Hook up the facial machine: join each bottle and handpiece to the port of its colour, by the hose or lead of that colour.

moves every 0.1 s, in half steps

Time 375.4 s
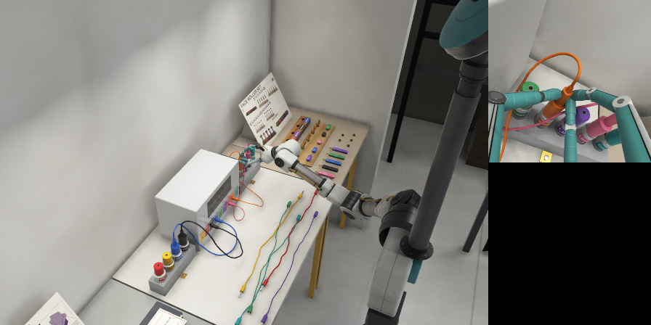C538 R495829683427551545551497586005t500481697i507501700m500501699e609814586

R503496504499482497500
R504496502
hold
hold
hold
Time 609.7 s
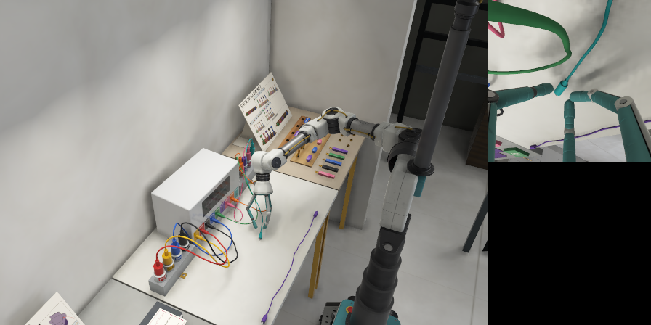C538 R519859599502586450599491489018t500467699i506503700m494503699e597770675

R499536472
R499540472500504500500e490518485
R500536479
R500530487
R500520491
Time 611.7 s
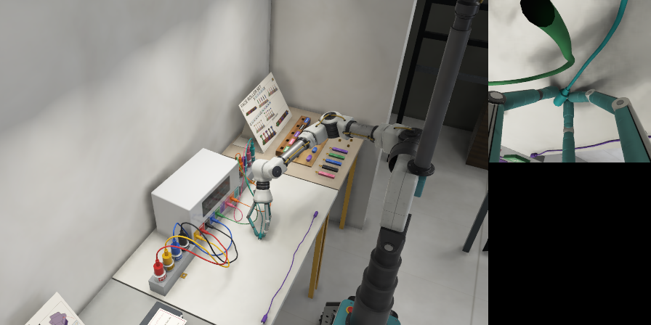C538 R518866595500586449599492487010t500476700i504502700m494502700e595774672

Rt500511497i484492493m516492493
Rt500522492i470483483m531484483
Rt500532487i459477473m541478473
Rt500530488
Rm541478474
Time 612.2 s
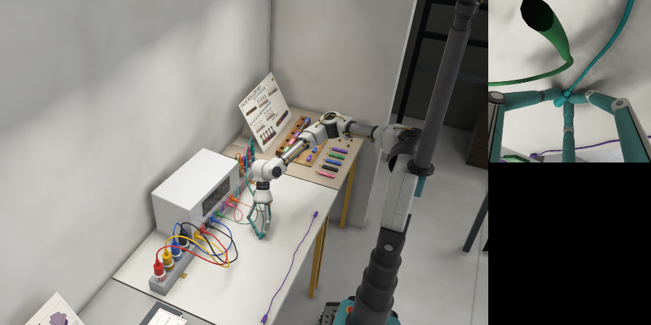C538 R518867595501586449599492487005t500480697i502501699m496501699e595775672

hold
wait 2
R504496497
R504488497
R507478495500508500500
R508466493502520501500t500525491i464479477m537480478
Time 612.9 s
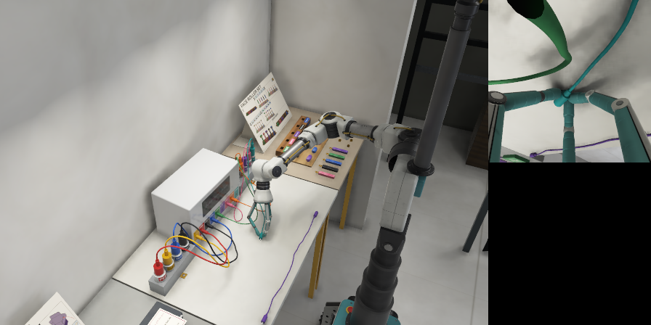C538 R518866595501586449599491487005t500480697i502502699m496501699e596774672

R514458491502532501500t500519494i471483483m530484484
R517452489502540501500
R521450491502546501500e538466539
R523448494502550501500e543462542
R525448500502552501500
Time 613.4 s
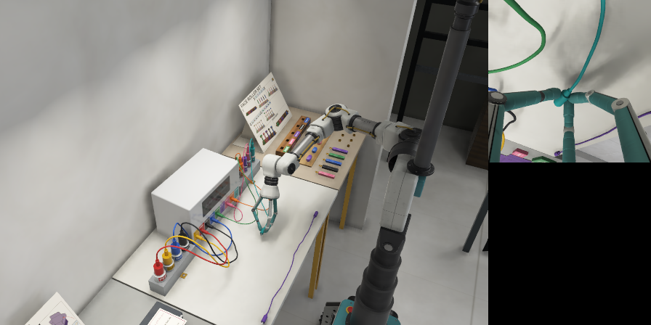C538 R521857594487587453592492461006t500480698i503502700m496501700e602768679

R526448507502552501500
R528452515502554501500
R529454522502554501500
R532458529502554501500
R531458535502554501500
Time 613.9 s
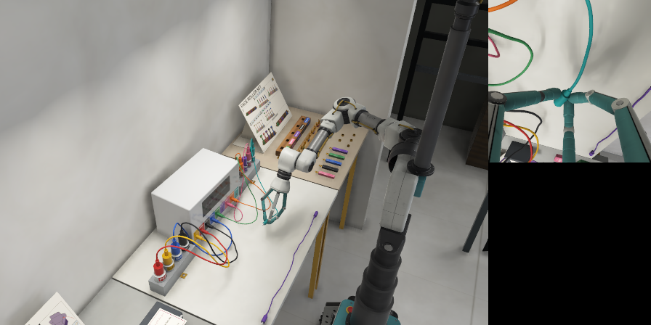C538 R525848599471588462572494431006t500480698i503502700m496501700e612764687

R530464537502554501500
R527468539502554501500
R523474542502554501500
R519478544504554502500
R516480545504554502500
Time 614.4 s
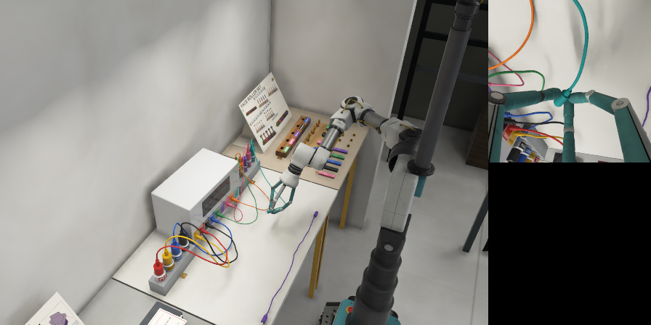C538 R529842608458588476542495410006t500480698i503502700m496501700e621766691

R516484547504554502500
R512486550502554501500
R512490554502554501500
R508492557504554502500
R507494558504554502500
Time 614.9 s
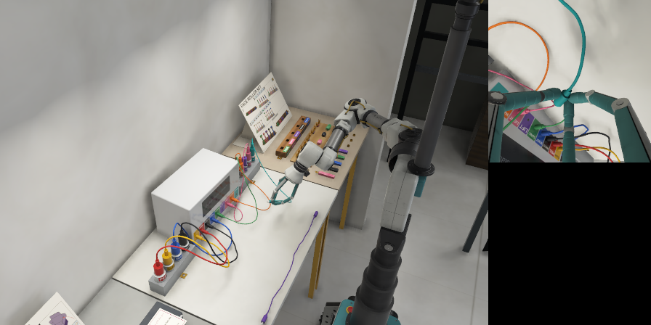C538 R531840620452588494507497400006t500480698i503502700m496501700e626769692

R503498558504554502500e504506500
R498502558504554502500
R494504554504552502500
R488506548504552500500
R476508544504550500500
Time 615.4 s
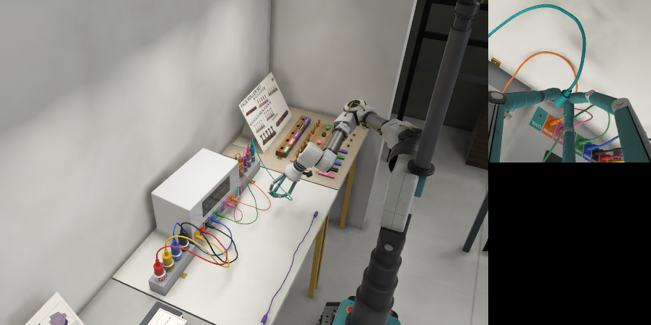C538 R530840633453587513471499404006t500480698i503502700m496501700e624771691

R462514541504544500500
R429528530502532501500
R401540515
R389546495e427520454
R392544481t500521493i469482482m532483482
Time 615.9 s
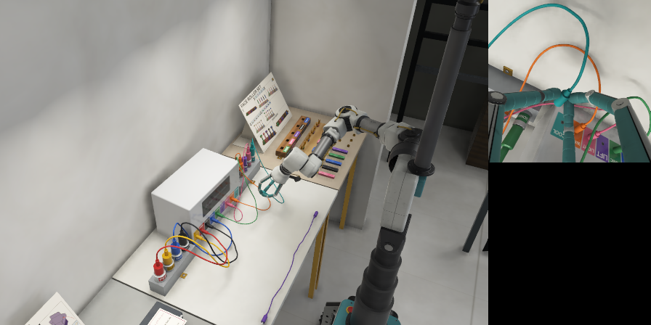C538 R517846639457587524452500412006t500480698i503502700m496501700e613775685

R410536472t500524492i465480479m536481479
R431528472t500527490i462478475m539479476
R457518479t500529489i460477474m541478474
Rt500522493i468481481m533482481
Rt500519494i471483483m530484484
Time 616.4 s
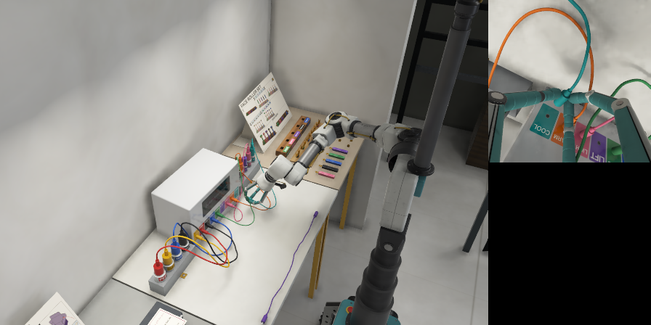C538 R503852635457587524452500413005t500480697i503502700m496501699e603778677

hold
hold
hold
R485498508502498501500
R468496517503496504500
R458496523
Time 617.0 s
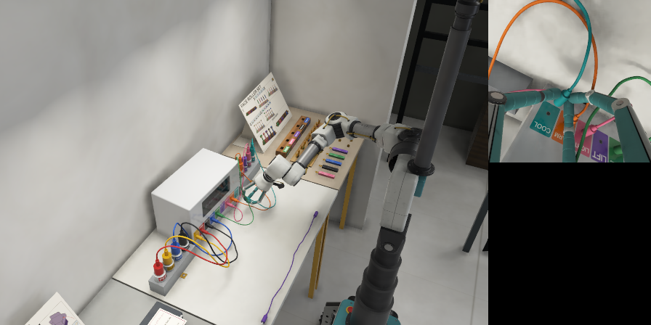C538 R500852637455586524453500412006t500480698i503502700m496501700e603778677

R458496523
R467496519
R477496513
R484498509
R487498507499498502500
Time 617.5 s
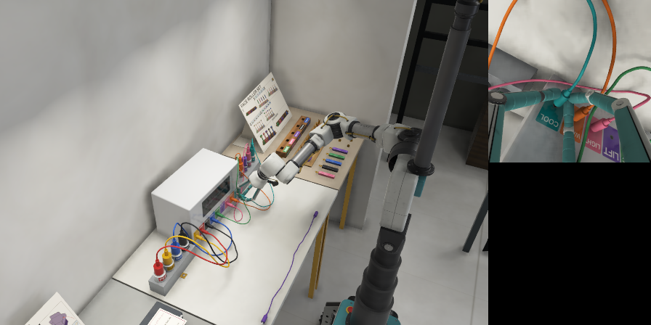C538 R494852640455586524453500412006t500480698i503502700m496501700e601777676

R489498508488498509500
R492496511476500514500
R489494512478500515500t500523492i467481480m534482480
R484494512486500509500t500526491i463479477m537480478
R479496505506500497500t500529489i459477473m540478474e481490490
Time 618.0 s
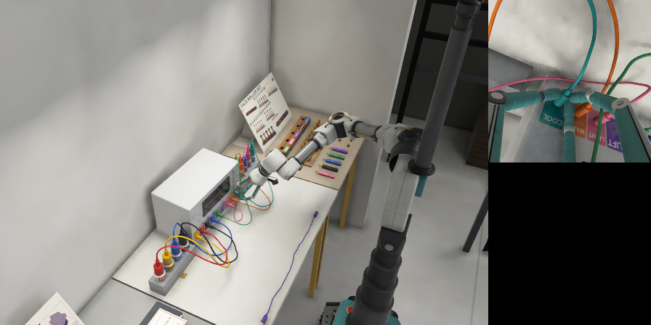C538 R493852641449585515454488412005t500480697i503502700m497501699e606779679

R478498499523500487500e446476469
R475498496536500479500e422474447
R474498497541500479500e420472441
R475498500532498483500e440482452
R483498502518498492500
